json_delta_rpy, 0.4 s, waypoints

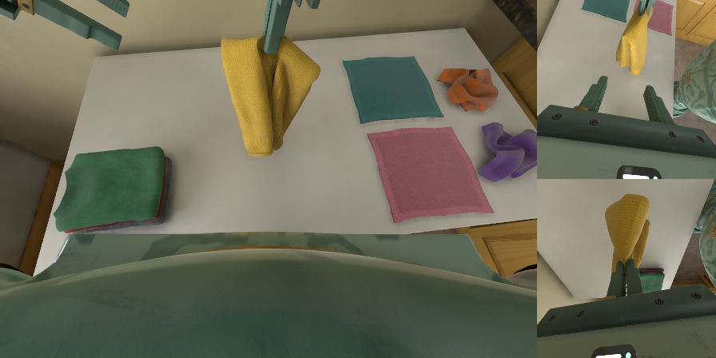R 450 -3 1083, -3 20 -98, -96 -27 -3, 4. L 441 209 1117, 7 -70 -71, -99 -11 0, 60. Base. Head 0 69. Camera 145 0 1290, 36 0 -93, 0 -100 0

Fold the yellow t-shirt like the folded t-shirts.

{"right": {"position": {"x": 0.3, "y": -2.2, "z": 0.4}, "rotation": {"roll": -0.2, "pitch": 1.4, "yaw": -8.8}, "grip": 0.00}, "left": {"position": {"x": -2.2, "y": -15.6, "z": 8.6}, "rotation": {"roll": -4.2, "pitch": 0.2, "yaw": 0.4}}, "base": {"forward": -0.1, "left": 0.2, "turn_left": 0.0}, "head": {"pan": -0.2, "tilt": -0.3}}
